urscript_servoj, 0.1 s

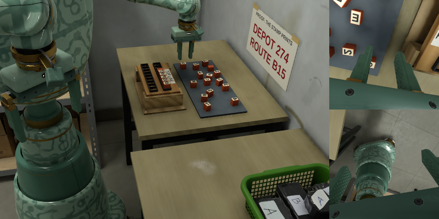R joints 102 46 -99 115 -118 103 -144, 411 -193 355, 0 0 -100, 0 -100 0, 110. L joints -40 35 41 101 82 -100 -27, 140 575 96, 1 -1 -100, -54 -84 0, 34. Torso joints 429. Base. Camera 906 -446 760, -52 61 -59, 75 66 2
servoj([1.7854, 0.8101, -1.7230, 2.0057, -2.0516, 1.7987, -2.5191]) # right
rq_move(0) # right
servoj([-0.6908, 0.6120, 0.7162, 1.7609, 1.4269, -1.7391, -0.4694]) # left
rq_move(176) # left
set_torso([0.429])
set_base([0.000, 0.000, 0.0000])

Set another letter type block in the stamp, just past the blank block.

servoj([-0.5626, 0.6683, 0.6914, 1.4688, 1.3809, -1.6479, -0.6538]) # left
set_base([0.000, 0.000, 0.0001])
